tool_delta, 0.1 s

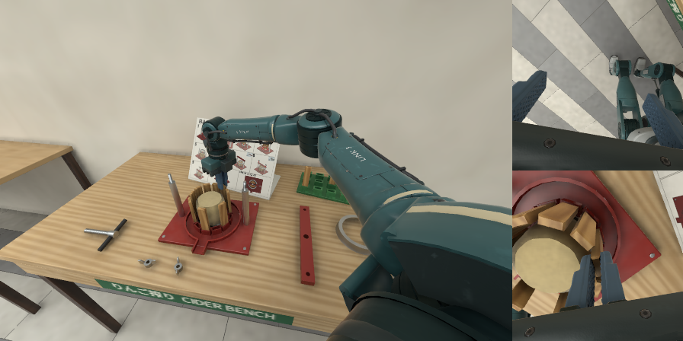R -120 413 522, 0 100 0, 64 0 77, 9. L -459 160 -3, 1 100 0, 89 -1 45, 110. Base. Head -35 34. Camera 551, 0 56 83, 100 0 0

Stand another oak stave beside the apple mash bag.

R500500505500500500491 L500500500 B500500500
